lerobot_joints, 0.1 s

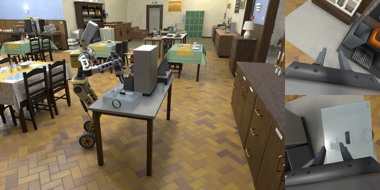R joints 39 73 -32 108 64 -88 50, 453 -421 213, 32 -14 -94, -42 -91 -1, 44. L joints 25 12 -7 127 10 -109 13, 481 220 236, 64 -1 -77, -1 -100 0, 39. Torso joints 407. Base. Camera 425 -2385 856, 11 92 -38, 99 -12 0
{"right_j1.pos": 38.7, "right_j2.pos": 72.8, "right_j3.pos": -32.0, "right_j4.pos": 108.0, "right_j5.pos": 64.0, "right_j6.pos": -87.9, "right_j7.pos": 50.3, "right_grip.pos": 40, "left_j1.pos": 24.5, "left_j2.pos": 11.8, "left_j3.pos": -6.9, "left_j4.pos": 126.6, "left_j5.pos": 10.4, "left_j6.pos": -109.3, "left_j7.pos": 13.1, "left_grip.pos": 36, "t1.pos": 406.8, "forward.pos": 0.0, "left.pos": 0.0, "turn_left.pos": 0.0}

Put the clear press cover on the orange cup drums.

{"right_j1.pos": 43.0, "right_j2.pos": 69.5, "right_j3.pos": -32.7, "right_j4.pos": 91.4, "right_j5.pos": 70.5, "right_j6.pos": -95.9, "right_j7.pos": 40.5, "right_grip.pos": 40, "left_j1.pos": 24.5, "left_j2.pos": 11.9, "left_j3.pos": -6.9, "left_j4.pos": 126.5, "left_j5.pos": 10.4, "left_j6.pos": -109.3, "left_j7.pos": 13.1, "left_grip.pos": 36, "t1.pos": 406.8, "forward.pos": -0.1, "left.pos": 0.0, "turn_left.pos": 0.0}
